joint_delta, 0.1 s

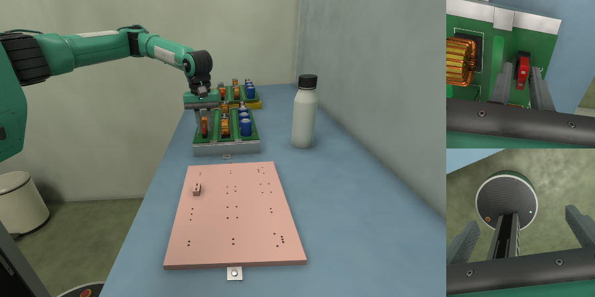R joints 111 52 -81 132 -64 100 -98, 382 -197 284, 0 0 -100, 0 -100 0, 110. L joints 96 73 -105 111 -92 81 -42, 508 418 66, 0 0 -100, -98 -18 0, 22. Torso joints 723. Base. Camera 730 -315 380, -19 86 -47, 98 18 -7

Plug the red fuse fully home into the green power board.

R500500500501500499501500 L502502502502501502500500 B500500500
